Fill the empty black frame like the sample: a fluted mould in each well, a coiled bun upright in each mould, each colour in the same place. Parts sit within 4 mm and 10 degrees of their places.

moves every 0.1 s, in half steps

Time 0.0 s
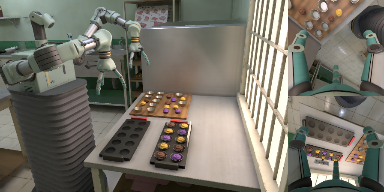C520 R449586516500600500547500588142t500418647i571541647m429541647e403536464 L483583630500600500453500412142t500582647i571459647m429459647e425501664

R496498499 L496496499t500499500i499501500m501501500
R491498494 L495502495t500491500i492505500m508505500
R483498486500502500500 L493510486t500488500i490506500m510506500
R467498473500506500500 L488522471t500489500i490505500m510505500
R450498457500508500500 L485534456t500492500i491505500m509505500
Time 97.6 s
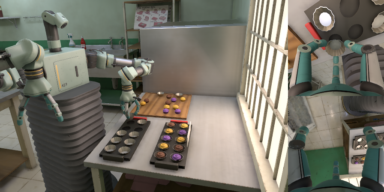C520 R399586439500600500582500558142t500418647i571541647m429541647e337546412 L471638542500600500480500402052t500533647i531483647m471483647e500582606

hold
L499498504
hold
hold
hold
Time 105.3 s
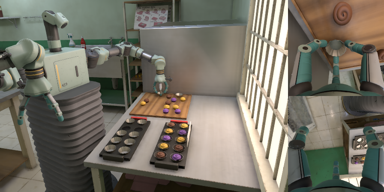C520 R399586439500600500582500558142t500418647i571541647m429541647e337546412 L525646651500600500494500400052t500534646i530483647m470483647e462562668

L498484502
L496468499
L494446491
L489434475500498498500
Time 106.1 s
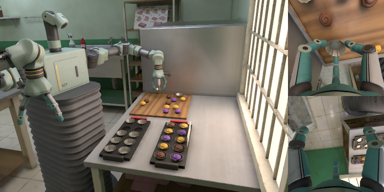C520 R399586439500600500582500558142t500418647i571541647m429541647e337546412 L521634637501600500498500400052t500534646i530483647m471483647e460560669

L459496377500492500500
L457498376500492502500
L459498377500492500500
L458498379500492500500
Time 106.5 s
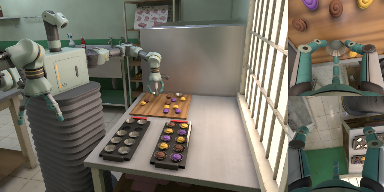C520 R399586439500600500582500558142t500418647i571541647m429541647e337546412 L514634615500600501503501400052t500534646i530483647m471483647e466563665

L458498379498492500500
L458498379498492502500i495504498
L458498379500492502500
L459498377500492500500e569530425
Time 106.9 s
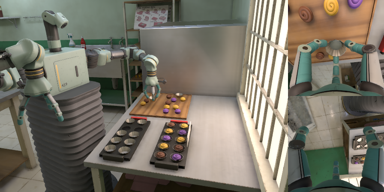C520 R399586439500600500582500558142t500418647i571541647m429541647e337546412 L507634593500600500508500400052t500534646i530483646m471483647e476568656

L459498377500492500500e569528417
L458498379498492500500e567526408
L458496379498492500500e564528399
L458498379500492500500e562528391
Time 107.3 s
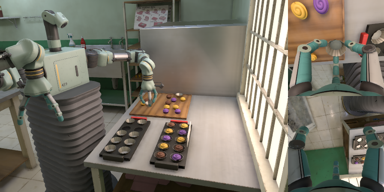C520 R399586439500600500582500558142t500418647i571541647m429541647e337546412 L500634571500600500513500401052t500534646i530483646m471483647e488573640

L458496379500492500500
L458498379500492500500
L458498379498492500500
L458498379498492500500
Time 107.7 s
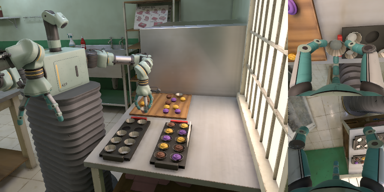C520 R399586439500600500582500558142t500418647i571541647m429541647e337546412 L493634549500600500518500402052t500534646i530483646m471483647e497577619

L458498379498492500500
L460500383500492500500
L465506396500492500500
L471512414500494500500
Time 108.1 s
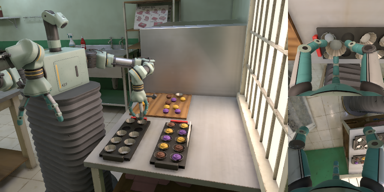C520 R399586439500600500582500558142t500418647i571541647m429541647e337546412 L486634528500600501523500403052t500534646i530483646m471483647e501580596

L480516442498496500500
L487516465
L495510487498498500500
L497504497i495502499
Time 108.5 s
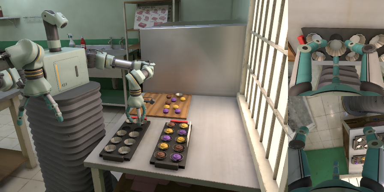C520 R399586439500600500582500558142t500418647i571541647m429541647e337546412 L483637519500600500525500403052t500534646i530483646m471483647e500583587

hold
hold
L500498502
L500500502
L502514502
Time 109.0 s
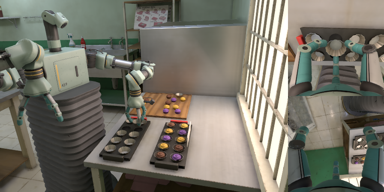C520 R399586439500600500582500558142t500418647i571541647m429541647e337546412 L483638519500600500525500403052t500534646i530483646m471483647e500583587

L502528502
L501542504
L500544502500500500500
L500538502
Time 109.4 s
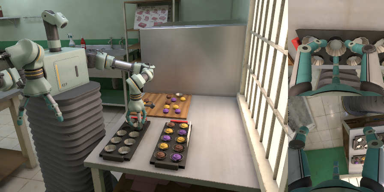C520 R399586439500600500582500558142t500418647i571541647m429541647e337546412 L483644519500600500525500403052t500534646i530483646m471483647e499587588

L500524502t500497500i496502499m504503499
Lt500499500i499501500m501501500
Lt500501500i501500500m499500500
Lt500502500i502499500m498499500
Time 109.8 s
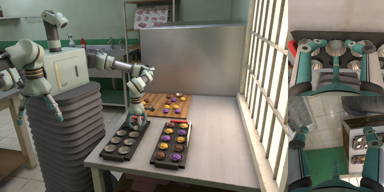C520 R399586439500600500582500558142t500418647i571541647m429541647e337546412 L483648519500600500525500403054t500535647i531483647m470483647e499589588

Lt500503500i503498500m497498500
hold
Lm498498500
Lt500501500
Lt500501500
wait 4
L501498504
hold
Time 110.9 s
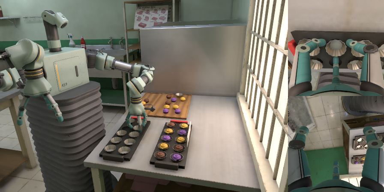C520 R399586439500600500582500558142t500418647i571541647m429541647e337546412 L483648519500600500525500403061t500538647i534481647m467481647e499589588

hold
hold
L497486503
L499470504t500503500i502498500m498499500
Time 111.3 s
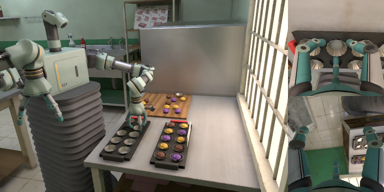C520 R399586439500600500582500558142t500418647i571541647m429541647e337546412 L484647520500600500525500403061t500539647i534481647m467481647e499589588

L502446509
L510430519t500502500
L529434547e510460547
L548450580e505466581
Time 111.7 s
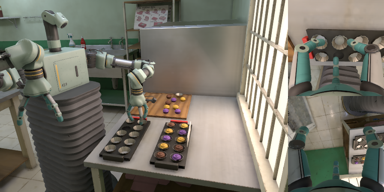C520 R399586439500600500582500558142t500418647i571541647m429541647e337546412 L487636524500600500525500403065t500541647i535479646m465480647e501582591

L563474606e497476610
L569486615e489476616
L571496615500502500500e482480615
L572498614e477480610
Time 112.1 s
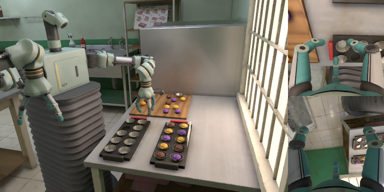C520 R399586439500600500582500558142t500418647i571541647m429541647e337546412 L499634544500600500524500403065t500541647i535479646m465480647e499578612

L570498613e472480602
L570498613e467484595
L570498613e465484587
L570496613e465480576
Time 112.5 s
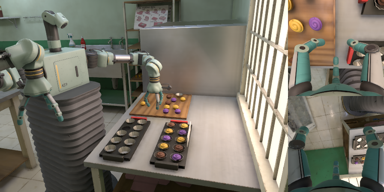C520 R399586439500600500582500558142t500418647i571541647m429541647e337546412 L512634564500600500524500403065t500541647i535479646m465480647e494574630

L570498613500502500500
L570498613
L570498611
L570498611
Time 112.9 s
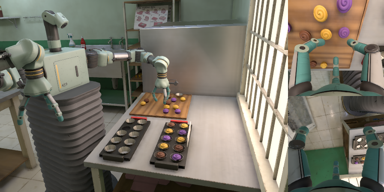C520 R399586439500600500582500558142t500418647i571541647m429541647e337546412 L525634584500600499523500403065t500541647i535479646m465480647e487571642

L568496611
L568496613
L568496613502502498500
L570498613
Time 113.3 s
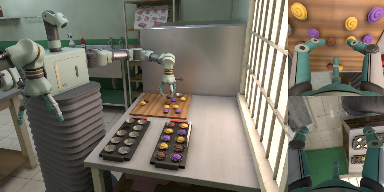C520 R399586439500600500582500558142t500418647i571541647m429541647e337546412 L537634604500600500523500403065t500541647i535479646m465480647e483569648

L570498611
L568496611
L568496611
L567498608
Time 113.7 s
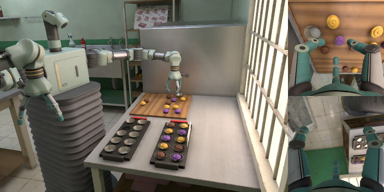C520 R399586439500600500582500558142t500418647i571541647m429541647e337546412 L550634624500600500523500403065t500541647i535479646m465480647e483568648

L559506596
L550510580500502498500
L533514554
L520514533
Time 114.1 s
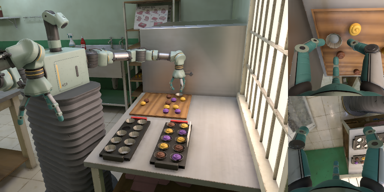C520 R399586439500600500582500558142t500418647i571541647m429541647e337546412 L559636638500600500522500402065t500541647i535479646m465480647e488570641

L507510516
hold
hold
hold
hold
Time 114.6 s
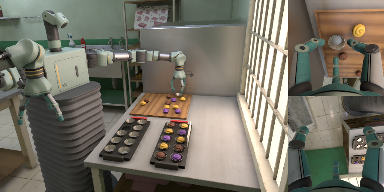C520 R399586439500600500582500558142t500418647i571541647m429541647e337546412 L560638639500600500522500402065t500541647i535479646m465480647e489571639

hold
L495496497
hold
L495496497
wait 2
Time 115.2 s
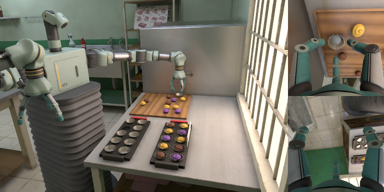C520 R399586439500600500582500558142t500418647i571541647m429541647e337546412 L560637639500600500522500402065t500541647i535479646m465480647e489571639

L496510499
L494524499
L494536499
L496538499500500500500
